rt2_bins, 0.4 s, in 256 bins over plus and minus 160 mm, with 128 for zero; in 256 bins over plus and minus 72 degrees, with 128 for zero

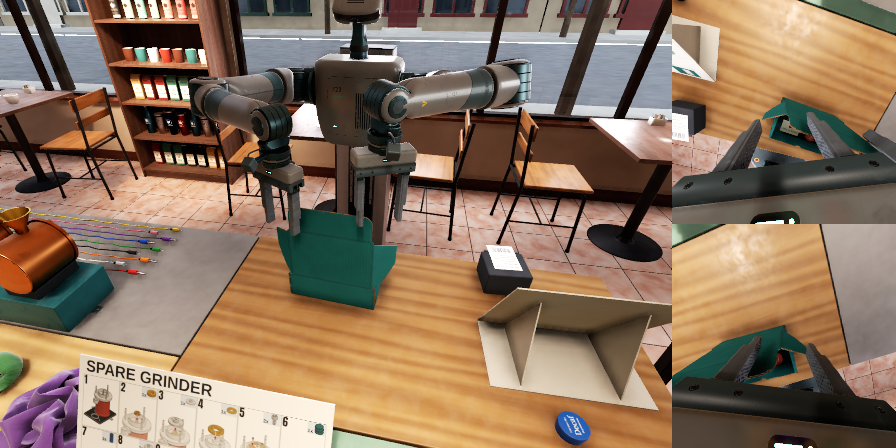R 687 -41 256, 0 0 -100, -40 -92 0, 79. L 685 202 315, -1 0 -100, 49 -87 0, 80. Base. Camera 1369 303 756, -80 -24 -56, -28 96 -1

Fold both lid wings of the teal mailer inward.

0 128 128 128 128 128 128 97 127 128 98 128 128 126 96 128 128 128
